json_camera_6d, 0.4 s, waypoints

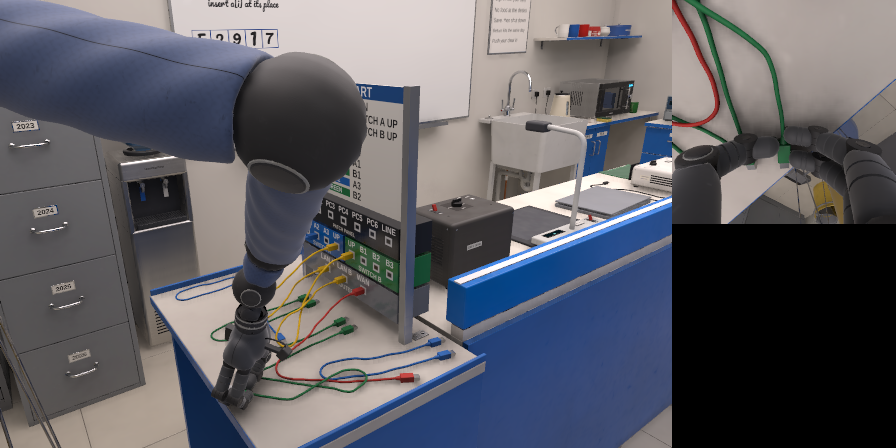R -185 339 1006, -16 87 46, -39 38 -84, 7, tips 0 -17 157, 15 9 159, -15 17 160. Base. Camera 1464, -2 -94 -34
{"arm": {"position": [-0.185, 0.339, 1.006], "rotation": [0.906, 0.314, -0.284, -0.393, 0.377, -0.839], "gripper": 0.007, "thumb": [0.000, -0.017, 0.157], "index": [0.015, 0.009, 0.159], "middle": [-0.015, 0.017, 0.160]}, "base": [0.000, 0.000, 0.000]}

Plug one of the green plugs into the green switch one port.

{"arm": {"position": [-0.185, 0.334, 1.004], "rotation": [0.906, 0.314, -0.284, -0.393, 0.377, -0.839], "gripper": 0.000, "thumb": [0.000, -0.001, 0.148], "index": [0.015, -0.005, 0.151], "middle": [-0.015, 0.002, 0.152]}, "base": [0.000, 0.000, 0.000]}
